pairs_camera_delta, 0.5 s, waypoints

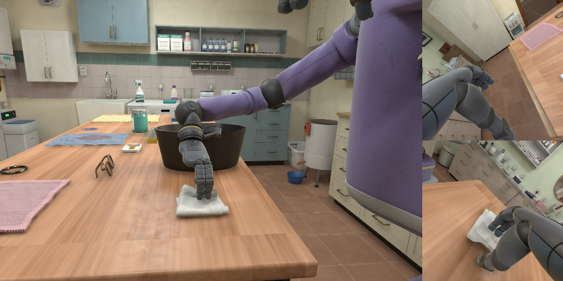R -23 114 615, 0 99 10, 21 10 -97, 46, tips 17 9 106, 26 71 107, 7 71 107. L 128 -146 279, -1 97 23, 92 -8 39, 83, tips 17 11 104, 26 -92 107, 7 -92 107. Camera 274, 2 -97 -23

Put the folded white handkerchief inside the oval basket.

R: position x=+0 y=+1 z=-6 rotation rx=+0.5 ry=+0.0 rz=-0.1 grip=-16 thumb thumb_x=+0 thumb_y=+8 thumb_z=+0 index index_x=+0 index_y=-9 index_z=+0 middle middle_x=+0 middle_y=-9 middle_z=+0 | L: position x=+0 y=+0 z=+0
